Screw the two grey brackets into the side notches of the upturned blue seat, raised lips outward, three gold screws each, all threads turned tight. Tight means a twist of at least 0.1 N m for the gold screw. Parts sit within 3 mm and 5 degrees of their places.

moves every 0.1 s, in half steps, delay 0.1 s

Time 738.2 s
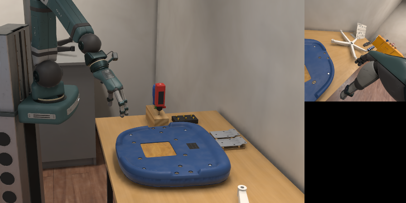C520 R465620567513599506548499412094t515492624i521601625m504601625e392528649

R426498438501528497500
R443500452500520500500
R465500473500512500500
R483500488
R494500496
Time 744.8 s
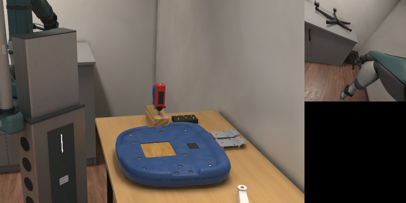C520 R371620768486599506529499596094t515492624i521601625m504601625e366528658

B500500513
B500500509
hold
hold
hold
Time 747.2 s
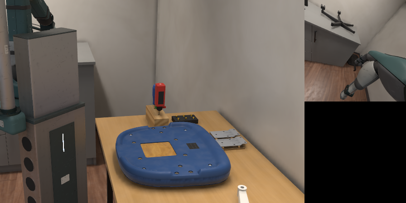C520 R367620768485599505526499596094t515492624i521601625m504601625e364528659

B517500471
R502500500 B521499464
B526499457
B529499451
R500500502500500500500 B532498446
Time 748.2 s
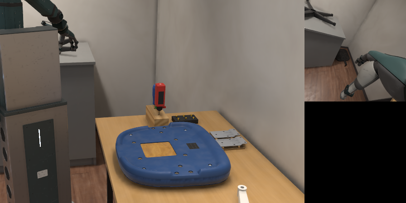C520 R388620786488599510558498581094t515492624i521601625m504601625e347528686

B548496420
R502500499 B550496415
B552496414
B552496414
B553495412
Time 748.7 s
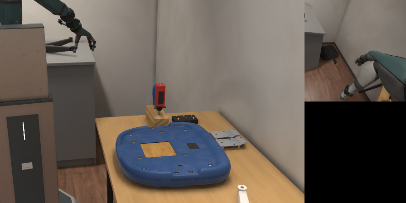C520 R410620795492599513580499561094t515492624i521601625m504601625e342528712

B553495411
B553495412
B553495414
B552495414
B551495416
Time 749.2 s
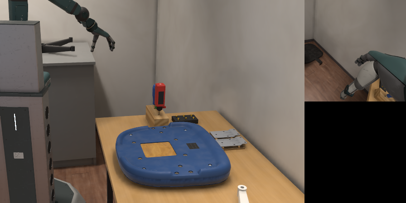C520 R436619797496599515595498532094t515492624i521601625m504601625e344528740

B549496419
B548496422
B546496424
B543496428
B540497434
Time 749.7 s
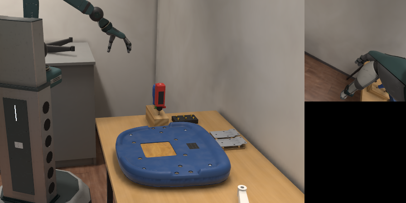C520 R458620792501599515600499503094t515492624i521601625m504601625e354528763

B537497439
R500500500 B535497444
B531498449
B527498457
B523498463
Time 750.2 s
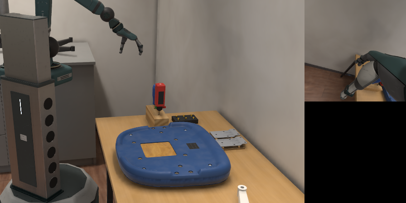C520 R474620784504599515598499482094t515492624i521601625m504601625e365528777

B520498469
B516499476
R500500500 B512499483
R498500500 B507499489
B503499494
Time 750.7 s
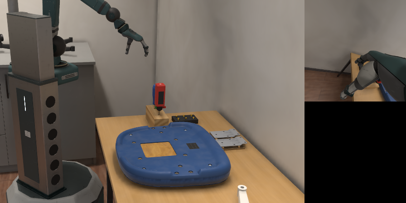C520 R480620779505599514596499473094t515492624i521601625m504601625e370528782

B504499493
B510499485
B519499477
B528498471
R502500500 B536498466
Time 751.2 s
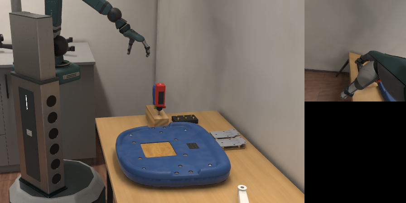C520 R484620776507599514594498467094t515492624i521601625m504601625e375528787

B543498459
B550498453
B556497444
B561497437
B566496431
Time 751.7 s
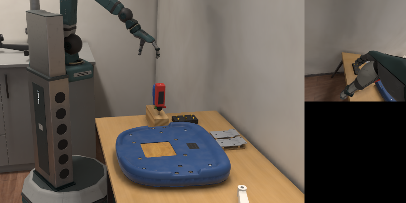C520 R500620770509599512586498449094t515492624i521601625m504601625e397528803

B569496426
B572496422
R501500497 B573495420
B574495418
B574495417
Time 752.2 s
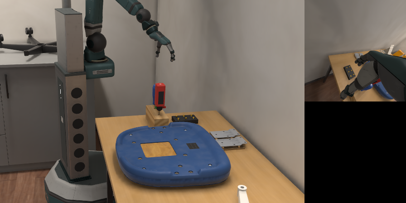C520 R521619756512599509568498427094t515492624i521601625m504601625e432528816

B573495419
B570495421
B567496425
B562496430
B557497435
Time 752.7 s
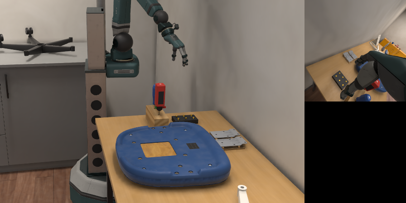C520 R537620736514599506545499411094t515492624i521601625m504601625e468528819

B551497442
B545498450
B538498457
R499500502 B531499467
B522499477
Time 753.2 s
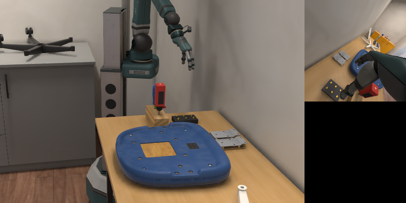C520 R544620721515599503527499404094t515492624i521601625m504601625e490528816

B513499487
hold
hold
R500500500
hold
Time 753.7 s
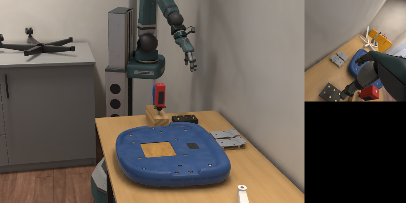C520 R546620718515599502524499403094t515492624i521601625m504601625e494528815

hold
hold
hold
hold
R500508500 B500500500
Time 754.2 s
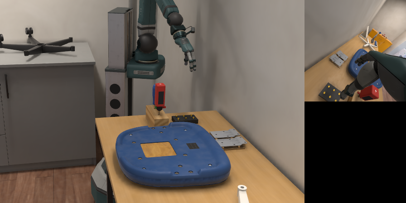C520 R545620718515599502524499403094t515492624i521601625m504601625e494528815

R497544501
R496584505
R496606505
R495610507
R495610507
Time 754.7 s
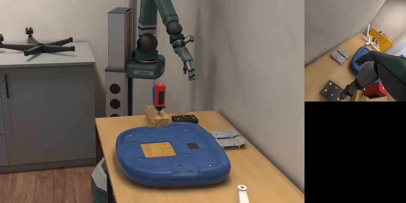C520 R545637719515599502524499403094t515492624i521601625m504601625e499529804

R493608506
R494604504500502500500
R496596505
R496578505
R496556505
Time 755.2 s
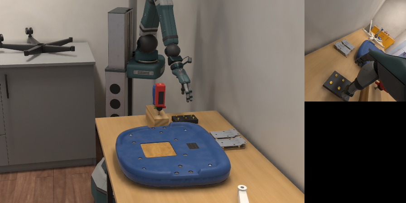C520 R544663720515599503523499403094t515492624i521601625m504601625e508536784

R497530503
hold
hold
R500500500
R500506500
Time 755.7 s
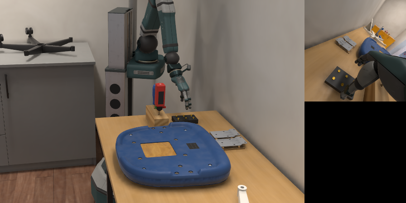C520 R543669721515599502523499403094t515492624i521601625m504601625e510538780

R501536498
R501568498
R501574498
R500558500
R500538500
